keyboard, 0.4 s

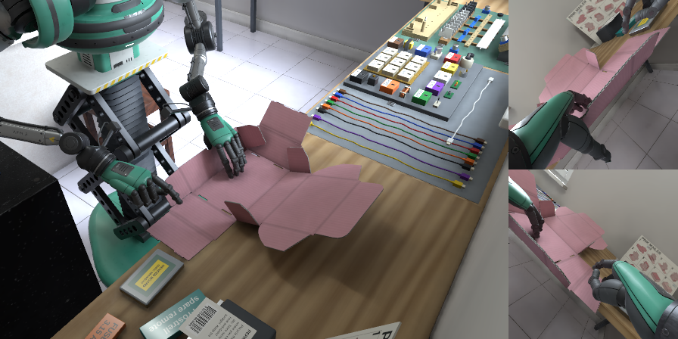R -219 728 684, 33 94 -12, 88 -35 -33, 0, tips 32 78 95, 29 110 121, 5 41 64, -10 37 59, -22 38 54. L -72 772 877, 18 97 -16, -54 23 81, 94, tips 15 7 125, 21 -101 125, 4 -102 125, -12 -101 121, -28 -100 105. Base. Camera 1535, 1 67 75, 100 -2 0

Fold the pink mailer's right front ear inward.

R> a60 f17 w43 i2 j6 L> x13 index -1 2 2 middle 0 1 0
